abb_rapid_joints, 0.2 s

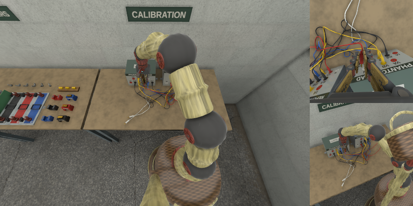R joints -19 24 27 79 -1 50 43, 631 207 177, -1 -1 -100, 39 92 -1, 10. Torso joints 273. Base. Camera 43 188 925, 46 -5 -88, -10 -100 0
MoveAbsJ [-19.2,23.8,27.4,79.5,-0.7,49.6,42.8], vmax, fine, tool0;
g_MoveTo 10.4;
Set_torso [272.9];
Set_base [0.0,0.0,0.0];

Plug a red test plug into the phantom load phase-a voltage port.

MoveAbsJ [-23.0,29.5,25.2,73.1,-0.1,51.6,36.6], vmax, fine, tool0;
g_MoveTo 0.2;
